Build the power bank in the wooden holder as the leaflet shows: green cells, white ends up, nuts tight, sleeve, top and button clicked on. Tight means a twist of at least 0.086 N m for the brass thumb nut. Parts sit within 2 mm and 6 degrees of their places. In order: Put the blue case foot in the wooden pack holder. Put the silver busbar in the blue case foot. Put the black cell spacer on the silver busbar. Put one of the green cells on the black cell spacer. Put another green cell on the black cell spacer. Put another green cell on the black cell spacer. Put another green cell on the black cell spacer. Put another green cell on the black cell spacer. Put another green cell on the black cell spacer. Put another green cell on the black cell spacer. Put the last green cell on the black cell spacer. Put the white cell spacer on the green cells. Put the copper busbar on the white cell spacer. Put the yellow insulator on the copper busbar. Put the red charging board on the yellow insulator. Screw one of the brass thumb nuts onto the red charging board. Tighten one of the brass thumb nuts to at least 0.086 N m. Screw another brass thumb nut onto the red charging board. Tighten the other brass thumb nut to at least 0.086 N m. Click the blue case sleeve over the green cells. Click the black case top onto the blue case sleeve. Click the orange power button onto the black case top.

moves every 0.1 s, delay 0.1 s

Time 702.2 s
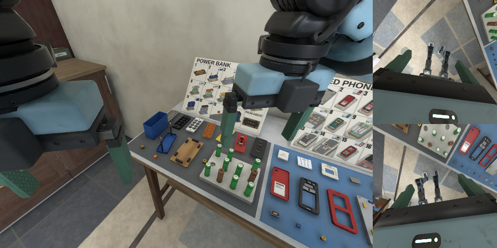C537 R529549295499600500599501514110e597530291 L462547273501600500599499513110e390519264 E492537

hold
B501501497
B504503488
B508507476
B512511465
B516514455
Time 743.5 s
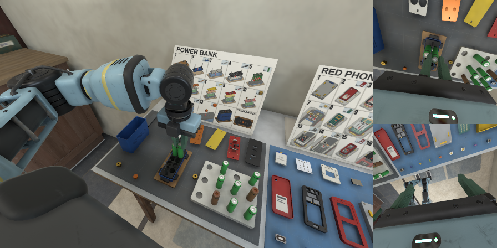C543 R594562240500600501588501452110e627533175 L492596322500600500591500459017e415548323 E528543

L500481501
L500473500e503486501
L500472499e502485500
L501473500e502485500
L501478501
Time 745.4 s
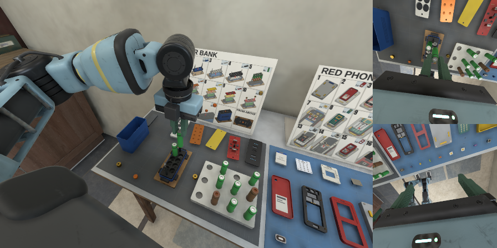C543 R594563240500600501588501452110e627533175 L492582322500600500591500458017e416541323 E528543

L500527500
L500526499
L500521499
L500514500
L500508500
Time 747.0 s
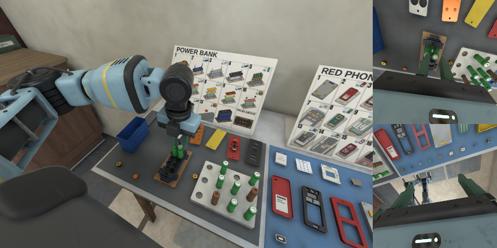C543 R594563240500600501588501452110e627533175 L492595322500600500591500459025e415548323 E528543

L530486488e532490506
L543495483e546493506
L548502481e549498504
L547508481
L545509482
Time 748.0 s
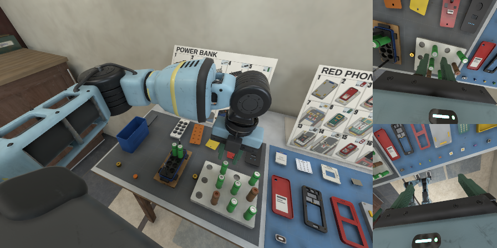C543 R594562240500600501588501452110e627533175 L527594307500600499591500459030e452547323 E528543

hold
L500500500501500500500
hold
hold
L499506500
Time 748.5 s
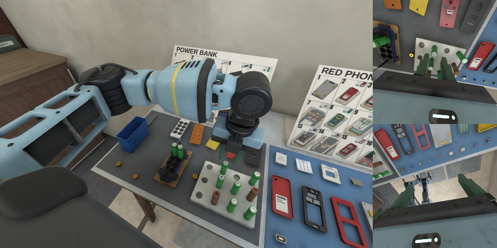C543 R594562240500600501588501452110e627533175 L527594307500600500591500459030e452547323 E528543

L498513500
L498514500
L499511500
L500508500e499501500
L500506500
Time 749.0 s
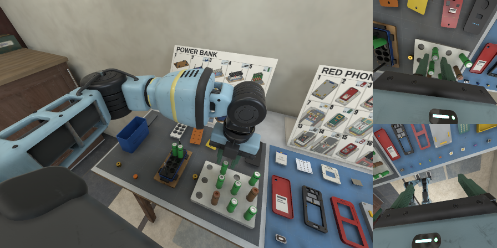C543 R594562240500600501588501452110e627533175 L527599307500600500591500459030e452550323 E528543

hold
hold
L500500500500500500479
hold
hold
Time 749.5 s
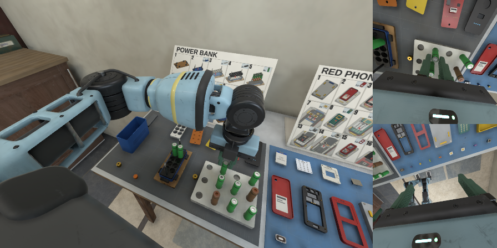C543 R594563240500600501588501452110e627533175 L527601307500600500591500459018e452550323 E528543

hold
L500499500
L500494500
L500486500
L499474501
L496464502
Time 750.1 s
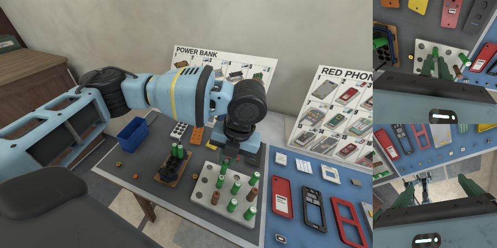C543 R594563240500600501588501452110e627533175 L527596307500600500591500459017e452548323 E528543

L485463504
L473469507
L461480511499500500500e462489504
L453490514
L449496515
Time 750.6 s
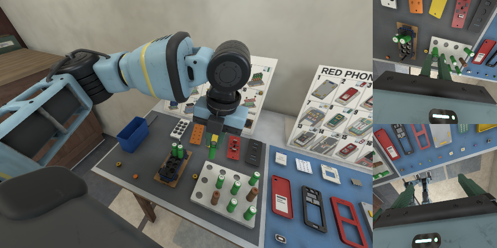C543 R594563240500600501588501452110e627533175 L513581311500600500591500458017e441540325 E528543

L449498514
L454499513
L461500511
L473500508
L483500505
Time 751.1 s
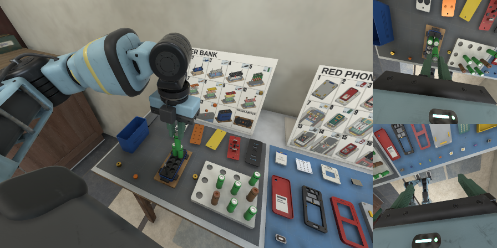C543 R594562240500600501588501452110e627533175 L489580318500600500591500459017e415542323 E528543

L492500502
hold
hold
L499503500
L498506500
L499515500e496503499
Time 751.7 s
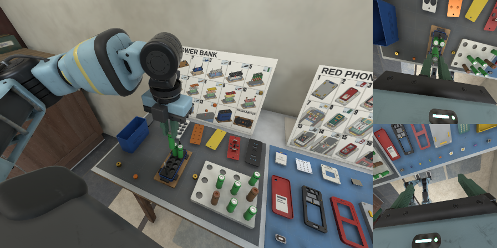C543 R594562240500600501588501452110e627533175 L485581319500600500591500458017e410542322 E528543

L500523500
L500526499
L500527499
L500524500
L500519500
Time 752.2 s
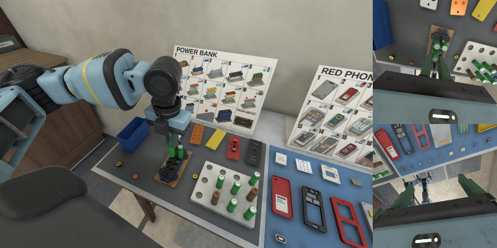C543 R594563240500600501588501452110e627533175 L485592319500600500591500459017e409547321 E528543

L500512500
L500507500
hold
hold
hold
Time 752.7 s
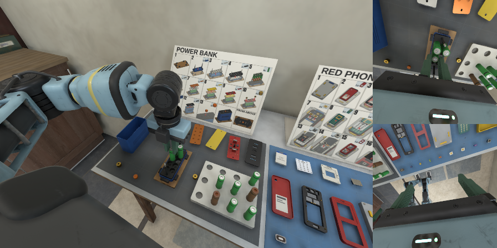C543 R594563240500600501588501452110e627533175 L485599319500600500591500459017e408550321 E528543

L500500500500500500514
L500500500500500500508
hold
hold
hold
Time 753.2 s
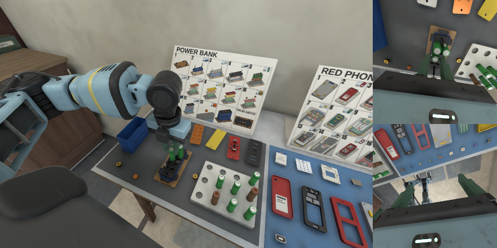C543 R594563240500600501588501452110e627533175 L485599319500600500591500459025e408550321 E528543

hold
L500495500
L500484500
L508479495500500500505
L522480487e524489507
L533488480e537491509
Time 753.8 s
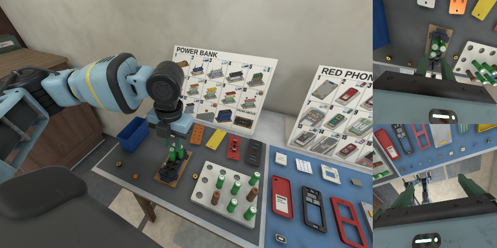C543 R594563240500600501588501452110e627533175 L488592318500600500591500459030e410548322 E528543

L539496477e541496509
L540503475
L540505475
L539507475
L538507476
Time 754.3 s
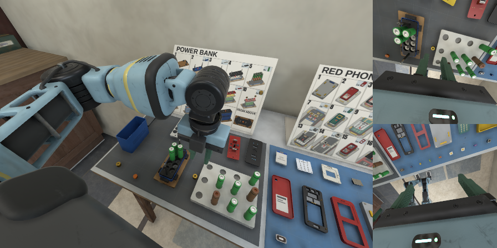C543 R594562240500600501588501452110e627533175 L508591304499600500591500459030e433546325 E528543

L533506480
L525504485e528499496
L515503490
hold
hold
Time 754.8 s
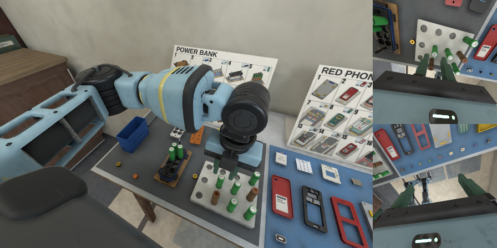C543 R594562240500600501588501452110e627533175 L522594296499600500591500459030e450547324 E528543

hold
hold
L499506500
L498512500
L498514501
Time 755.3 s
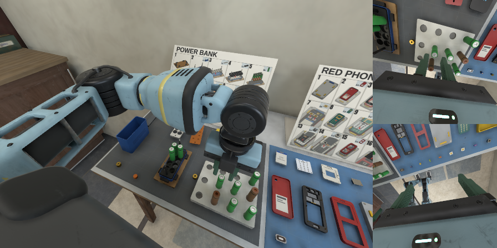C543 R594562240500600501588501452110e627533175 L522595296500600499591500459030e450548324 E528543

L499512501
L500508500
L500505500
L500503500
hold
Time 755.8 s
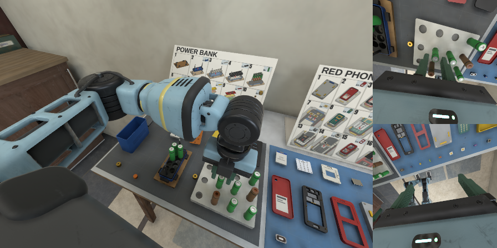C543 R594562240500600501588501452110e627533175 L521600296500600500591500459030e450551324 E528543

hold
L500500500500500500479
hold
hold
hold
L500497500
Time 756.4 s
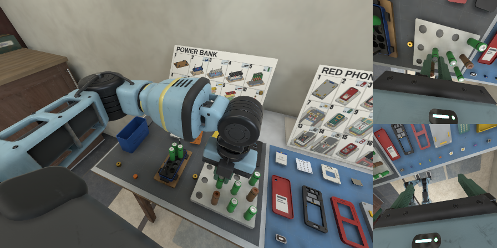C543 R594562240500600501588501452110e627533175 L521600296500600500591500459017e450551324 E528543

L500491500
L499482501
L497472503
L491466506
L484464511e484477502
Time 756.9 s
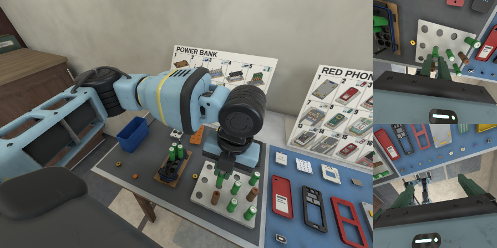C543 R594562240500600501588501452110e627533175 L521593296500600500591500459017e449547324 E528543

L476469516e473482503
L468477522e466489502
L463488525
L461495526
L463501524
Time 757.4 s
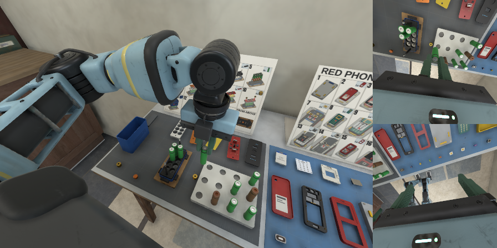C543 R594563240500600501588501452110e627533175 L507579306500600500591500458017e433540325 E528543

L467503522
L474503517
L484502511
L492501506
L497500502
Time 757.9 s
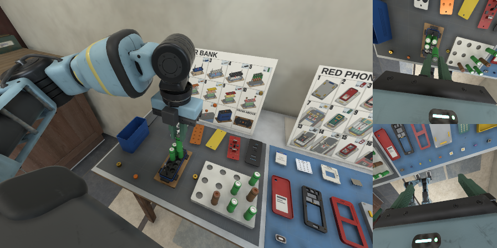C543 R594563240500600501588501452110e627533175 L491580317500600500591500458017e416543323 E528543

hold
hold
L500502500
L499506499
L499515499
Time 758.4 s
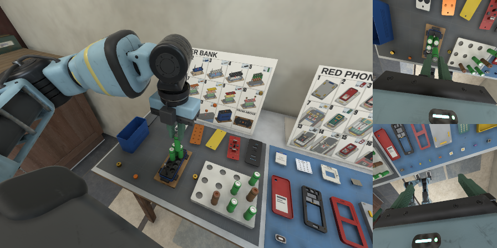C543 R594563240500600501588501452110e627533175 L490581317500600500591500458017e415543323 E528543

L500523499
L500528500
L500526500e497509499
L500520500
L499514500
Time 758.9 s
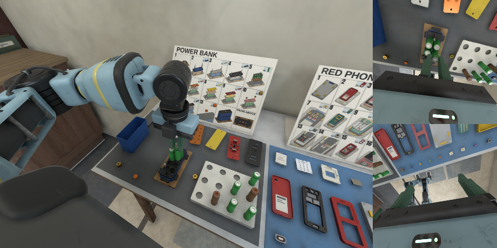C543 R594563240500600501588501452110e627533175 L490593317500600500591500459017e414548323 E528543

L499509499
L500504500
hold
hold
hold
L500500500500500500515
